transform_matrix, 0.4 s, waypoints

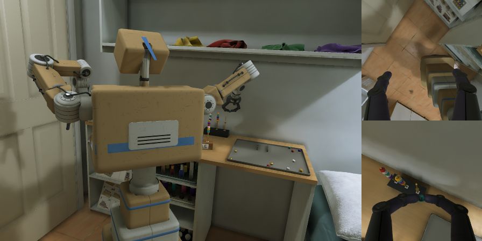R 404 -703 181, 53 -20 -83, -35 -94 0, 9, tips 0 -13 130, 0 12 131. L 409 216 137, 0 0 -100, 0 -100 0, 126, tips 0 75 146, 0 -74 147. Base. Camera -936 276 521, 88 -41 -25, -41 -91 5
right matrix: 0.773 -0.352 0.528 0.404 -0.290 -0.936 -0.198 -0.703 0.564 0.000 -0.826 0.181; gripper: 0.009; thumb: 0.000 -0.013 0.130; index: 0.000 0.012 0.131
left matrix: 1.000 0.000 -0.001 0.409 0.000 -1.000 0.001 0.216 -0.001 -0.001 -1.000 0.137; gripper: 0.126; thumb: 0.000 0.075 0.146; index: 0.000 -0.074 0.147
base: 0.000 0.000 0.000

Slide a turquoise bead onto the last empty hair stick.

right matrix: 0.771 -0.354 0.529 0.403 -0.292 -0.935 -0.200 -0.703 0.566 0.000 -0.825 0.176; gripper: 0.000; thumb: 0.000 -0.011 0.129; index: 0.000 0.008 0.129
left matrix: 1.000 0.000 -0.001 0.409 0.000 -1.000 0.000 0.216 -0.001 0.000 -1.000 0.137
